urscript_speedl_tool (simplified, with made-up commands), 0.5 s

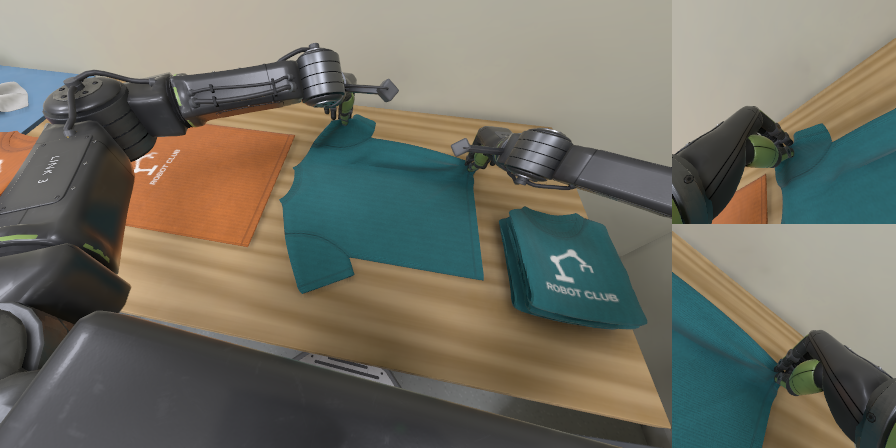R 314 437 451, 6 97 25, 17 -25 95, 0, tips 14 39 125, 21 50 126, 2 49 125, -12 46 122, -27 49 110. L 21 374 536, 5 97 24, -19 24 -95, 0, tips 16 -41 125, 21 -55 127, 4 -50 125, -12 -47 122, -27 -49 110. Base. Head 13 57. Camera 491, 0 84 55, 100 0 0

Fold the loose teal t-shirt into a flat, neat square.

right: speedl(in_tool([0.000, -0.012, -0.008, -0.07, 0.00, 0.00]), a=5)
right: rq_move(255)
right: set_thumb([0.000, 0.000, 0.000])
right: set_index([0.000, 0.000, 0.000])
right: set_middle([0.000, 0.000, 0.000])
right: set_ring([0.000, 0.000, 0.000])
right: set_little([0.000, 0.000, 0.000])
left: speedl(in_tool([0.000, 0.038, -0.020, 0.08, 0.00, 0.00]), a=5)
left: rq_move(255)
left: set_thumb([0.000, 0.000, 0.000])
left: set_index([0.000, 0.000, 0.000])
left: set_middle([0.000, 0.000, 0.000])
left: set_ring([0.000, 0.000, 0.000])
left: set_little([0.000, 0.000, 0.000])
set_base([0.000, 0.000, 0.000])
set_head([0.00, 0.00])
